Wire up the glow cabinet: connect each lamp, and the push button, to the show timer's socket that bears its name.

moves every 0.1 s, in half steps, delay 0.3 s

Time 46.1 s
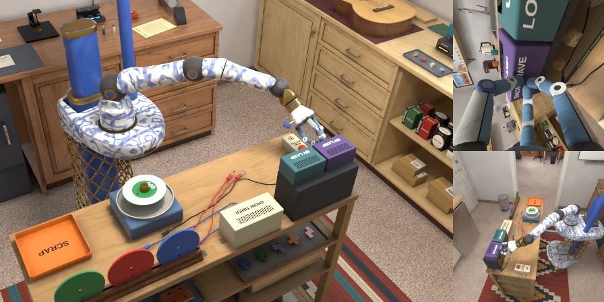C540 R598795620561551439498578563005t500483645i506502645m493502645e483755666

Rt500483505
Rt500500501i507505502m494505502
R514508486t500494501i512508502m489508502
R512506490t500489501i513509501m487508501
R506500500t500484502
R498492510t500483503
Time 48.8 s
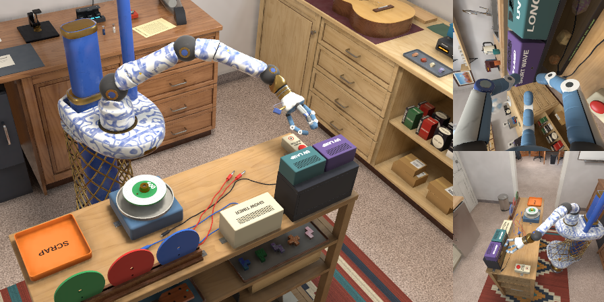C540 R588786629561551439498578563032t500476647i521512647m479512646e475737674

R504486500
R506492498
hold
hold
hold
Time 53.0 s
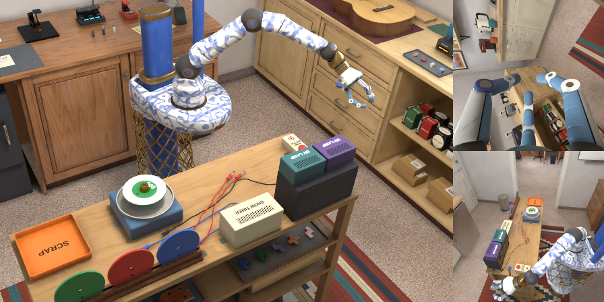C540 R648783670563554444490577563032t500476647i521512647m479512646e538727717

R397534444500480514500
R397534442498480514500
R395538440500480516500
R393544436500480516500
R393548434500480516500
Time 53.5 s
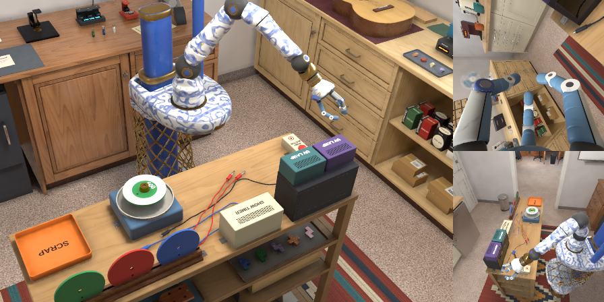C540 R620791659566561457469575558032t500476647i521512647m479512646e521712713

R397546434498480514500e462482485
R401548432498480514500e472488482
R409550433496480514500e480492474
R413552429496480514500e489498464
R417554429496480514500e497506460
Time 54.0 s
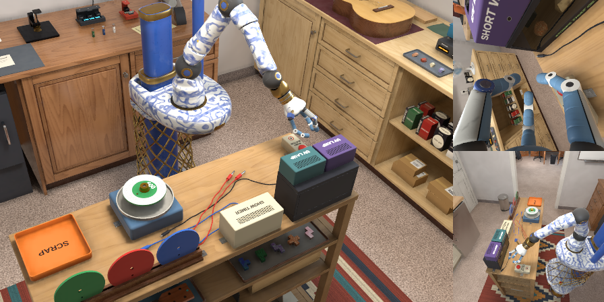C540 R591802643565569468449571549032t500476647i521512647m479512646e515709711

R427556429496478514500e505514456
R435560429494478514500
R453562433494480512500
R467564439494482510500
R485558452496486508500
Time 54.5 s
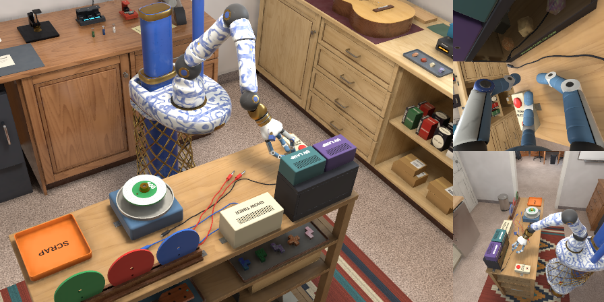C540 R568818625561576478432565534032t500476647i521512647m479512646e522717694

R497548462496492504500
R502532476498496502500
R504516486
hold
R502504496
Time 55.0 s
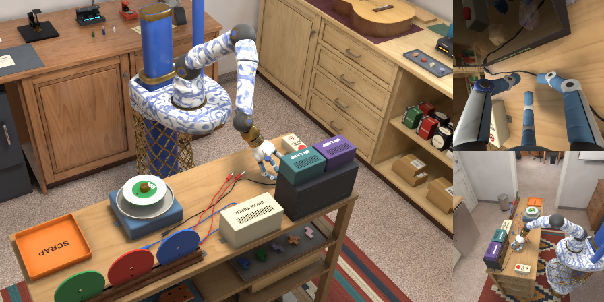C540 R563831614559579483425562523032t500476647i521512647m479512646e527729682

hold
hold
hold
hold
R500502494
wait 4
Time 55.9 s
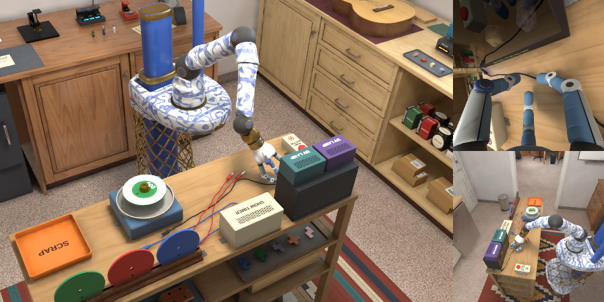C540 R563831613559579482425562523032t500476647i521512647m479512646e527729681

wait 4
R504508496
R504516496
R504528494
R504534492
R506532494
R504526496498500502500
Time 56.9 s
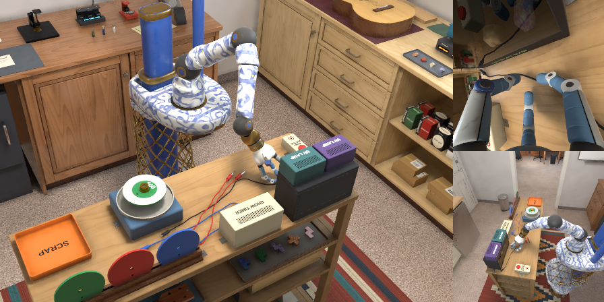C540 R563833613559579483425562523032t500476647i521512647m479512646e528730681

R502518496
R502512498500500500500
hold
Ri500503501
Ri500504501m499504502
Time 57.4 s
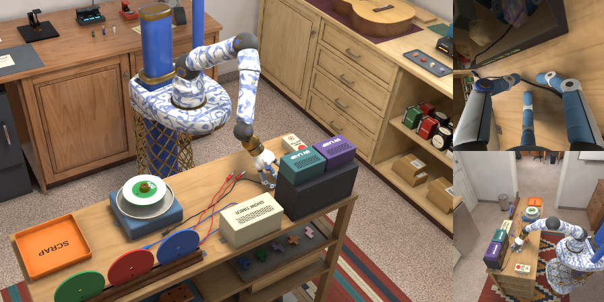C540 R563839613559579482424561523031t500476647i521510646m479510646e530734678

hold
Rt500503500i498502501m501502502
Rt500505500i496500501m503500501
Rt500505500m504500501
Rt500505500i495500501m504500501
Rt500505500i495500501m504500501
Rt500505500i495500500m505499500
Rt500505500i495499500m505499500
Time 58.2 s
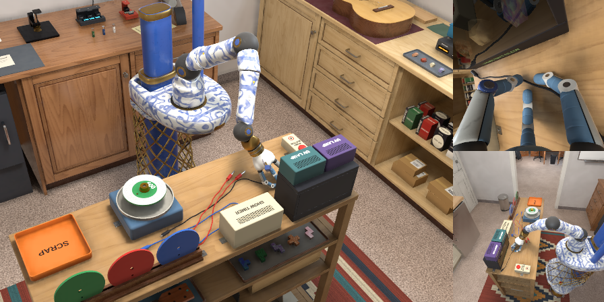C540 R564839613559579482425562523022t500481647i518508646m483508646e530734678

R502506496t500505500i495499500m505499500
Rt500505500i495499500m504499500
Rt500505500i495499500m504499500
Rt500505500i496499500m504499500
Rt500505499i496498500m504499500
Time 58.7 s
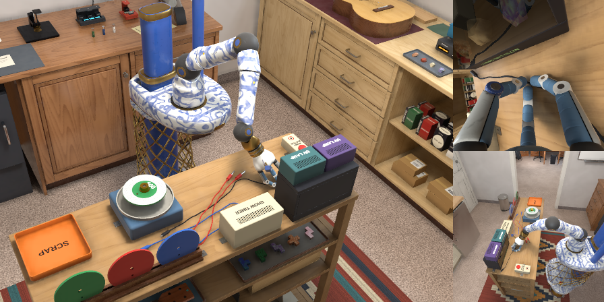C540 R564839613559579482425562523005t500490647i510504646m490504646e530734678

Rt500504499i496498500m504498500
Rt500504498i496498498m504498498
Rt500508496i492496495m508496495
Rt500514493i485492490m515492490
R502504496t500519489i479488485m520488485
hold
